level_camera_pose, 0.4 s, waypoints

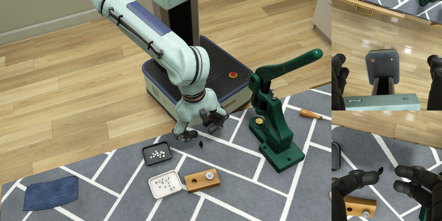R 19 760 521, 9 100 4, 90 -10 42, 26, tips 0 -25 159, 15 23 160, -15 23 160. L 259 430 848, 0 100 0, -82 0 -57, 152, tips 0 92 177, 15 -91 178, -15 -91 178. Camera 811, -9 78 62, 99 11 0
R505690380509600504590490542026t500500500i500500500m500500500 L565608462500600500418500443152t500500500i500500500m500500500

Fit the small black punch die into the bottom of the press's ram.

R503692378500600500586500551026
